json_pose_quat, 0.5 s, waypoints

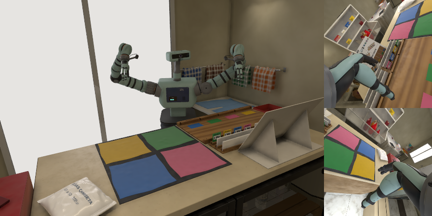R 441 -329 348, 0 0 -100, 100 0 0, 81, tips 13 -10 103, 18 89 104, 3 90 105. L 389 406 307, 0 0 -100, -100 0 0, 81, tips 13 10 103, 18 -89 104, 3 -90 105. Base. Camera 1860 15 589, -95 -8 -31, -7 100 -5
{"right": {"position": [0.441, -0.329, 0.348], "rotation": [0.001, 0.707, 0.707, 0.001], "gripper": 0.081, "thumb": [0.013, -0.010, 0.103], "index": [0.018, 0.089, 0.104], "middle": [0.003, 0.090, 0.105]}, "left": {"position": [0.389, 0.406, 0.307], "rotation": [0.001, 0.707, -0.707, 0.002], "gripper": 0.081, "thumb": [0.013, 0.010, 0.103], "index": [0.018, -0.089, 0.104], "middle": [0.003, -0.090, 0.105]}, "base": [0.000, 0.000, 0.000]}

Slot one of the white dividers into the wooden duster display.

{"right": {"position": [0.441, -0.331, 0.348], "rotation": [0.000, 0.707, 0.707, 0.001]}, "left": {"position": [0.390, 0.404, 0.308], "rotation": [0.000, 0.707, -0.707, 0.001]}, "base": [-0.017, 0.079, -0.070]}
